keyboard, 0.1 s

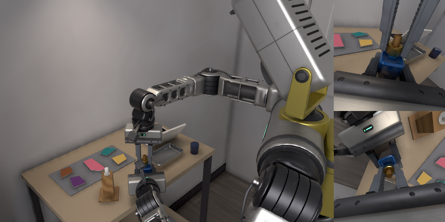R -69 539 765, 0 100 0, -100 0 5, 24. L -71 585 778, -14 17 98, 99 0 14, 40. Base. Camera 627, 0 43 90, 100 0 0

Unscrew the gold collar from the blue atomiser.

R> q11 x24 L> x10
